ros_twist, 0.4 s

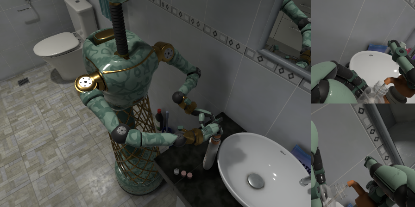R 472 178 234, 29 63 -72, 20 70 69, 0, tips 46 84 65, 19 40 48, 5 38 45. L 421 176 206, 86 -35 -38, -31 -94 16, 24, tips 13 -21 104, 18 -57 105, 3 -57 105. Camera 724 -313 993, -55 37 -75, 59 80 -3

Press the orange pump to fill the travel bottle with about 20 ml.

right_twist: {linear: {x: 0.001, y: 0.002, z: -0.026}, angular: {x: 0.00, y: 0.00, z: 0.00}}
right_gripper: {position: 0.000}
right_thumb: {thumb_x: 0.000, thumb_y: 0.000, thumb_z: 0.000}
right_index: {index_x: 0.000, index_y: 0.000, index_z: 0.000}
right_middle: {middle_x: 0.000, middle_y: 0.000, middle_z: 0.000}
left_twist: {linear: {x: 0.000, y: -0.001, z: 0.000}, angular: {x: 0.00, y: 0.00, z: 0.00}}
left_gripper: {position: 0.009}
left_thumb: {thumb_x: 0.000, thumb_y: 0.000, thumb_z: 0.000}
left_index: {index_x: 0.000, index_y: 0.000, index_z: 0.000}
left_middle: {middle_x: 0.000, middle_y: 0.000, middle_z: 0.000}
